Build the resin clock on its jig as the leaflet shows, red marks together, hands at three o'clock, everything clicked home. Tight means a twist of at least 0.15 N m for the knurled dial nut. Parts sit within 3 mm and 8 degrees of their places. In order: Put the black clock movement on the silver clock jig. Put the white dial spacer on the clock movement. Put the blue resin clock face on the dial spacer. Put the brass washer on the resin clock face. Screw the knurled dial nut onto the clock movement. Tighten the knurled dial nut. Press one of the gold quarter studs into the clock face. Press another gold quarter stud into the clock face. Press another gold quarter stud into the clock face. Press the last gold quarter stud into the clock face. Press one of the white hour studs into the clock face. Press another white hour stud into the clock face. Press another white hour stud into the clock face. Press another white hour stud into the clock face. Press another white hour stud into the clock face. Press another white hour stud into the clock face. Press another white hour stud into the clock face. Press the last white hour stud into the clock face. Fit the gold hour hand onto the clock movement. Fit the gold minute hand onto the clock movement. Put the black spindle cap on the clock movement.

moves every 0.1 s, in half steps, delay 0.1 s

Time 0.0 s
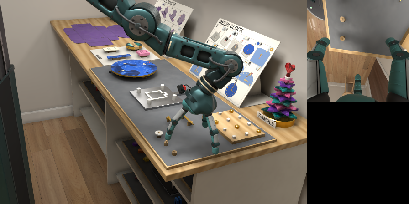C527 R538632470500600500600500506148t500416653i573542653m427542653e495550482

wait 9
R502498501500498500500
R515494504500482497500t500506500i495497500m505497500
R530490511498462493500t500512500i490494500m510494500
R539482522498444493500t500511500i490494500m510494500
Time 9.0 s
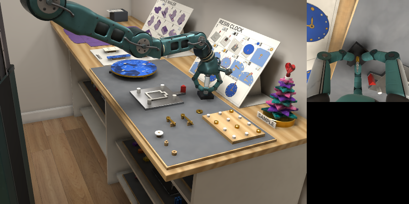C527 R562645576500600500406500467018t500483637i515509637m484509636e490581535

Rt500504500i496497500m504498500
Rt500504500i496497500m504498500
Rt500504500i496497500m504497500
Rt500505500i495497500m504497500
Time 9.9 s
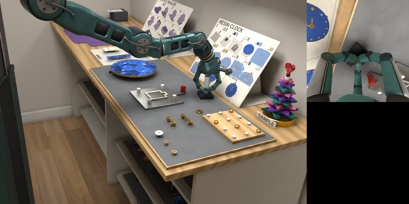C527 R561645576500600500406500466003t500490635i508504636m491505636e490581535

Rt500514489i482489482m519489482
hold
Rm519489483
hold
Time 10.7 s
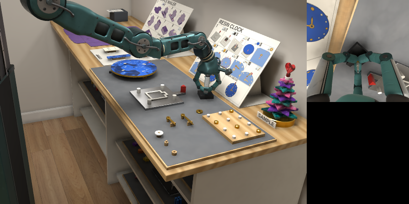C527 R562644576500600500406500467002t500491635i508504636m491505636e490580535

R500456500e500460500
R498452499e498462499
R498452499e498462499
R500456500e500460500
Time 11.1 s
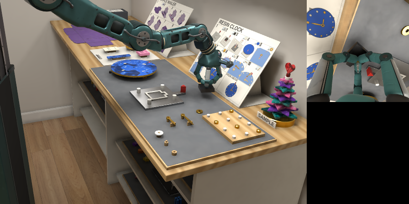C527 R561635576500600500406500466002t500491635i508504636m491505636e489572534

R500462500e500460500
R500462500e500460500
R500458500e500460500
R500460500e500460500
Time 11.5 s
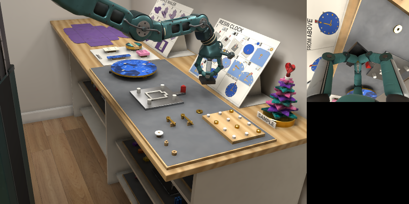C527 R561626576500600500406500467002t500491635i508504636m491505636e489563535

R500462500e500460500
R500462500e500460500
R500462500e500462500
R500462500i481490483m519490483e498464499
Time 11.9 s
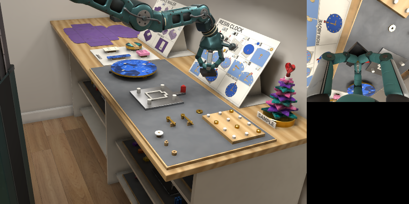C527 R562619576500600500406500467002t500491635i508504636m491505636e490557535

R498464499t500515489i481490483m519490483e498464499
R498462499i481490483m519490483e498460499
R500460500i481491482m519490482e500458500
R500464500i481491482m520490482e500458500
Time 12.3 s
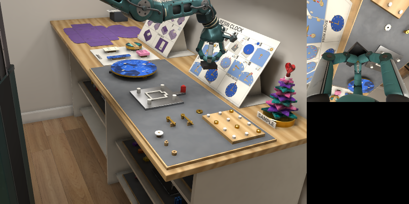C527 R561611576500600500406500466002t500491635i508504636m491505636e489549534

R500474500i481491482m520490482e500460500
R500486500i481491482m520490482e500476500
Ri481491482m520490482
Ri481491482m520490482
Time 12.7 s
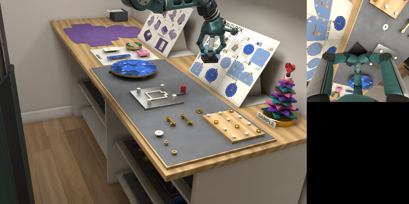C527 R561605576500600500406500467002t500491636i508504636m491505636e490541535

Ri481491482m520491482
Rt500515488i481491482m520491482
Ri481491482m520491482
R480500499498510499500i481491482m520491482
